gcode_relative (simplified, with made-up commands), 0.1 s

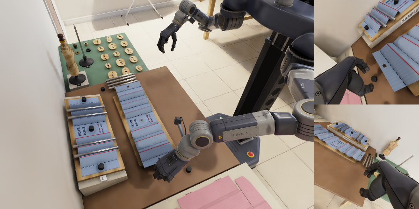R 379 -312 169, 9 18 -98, 100 0 9, 40, tips 15 19 124, 24 74 125, 6 75 125, -10 40 66, -22 39 60. L 654 286 59, -9 0 -100, -100 0 9, 40, tips 15 -19 124, 24 -74 125, 6 -74 125, -10 -40 66, -22 -39 59. Base. Camera 812 565 790, -26 -62 -74, -92 39 -1

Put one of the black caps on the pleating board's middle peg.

T2 G91 G1 X-1.3 Y-0.6 Z-12.0 A0.0 B0.0 C0.0 S30.3
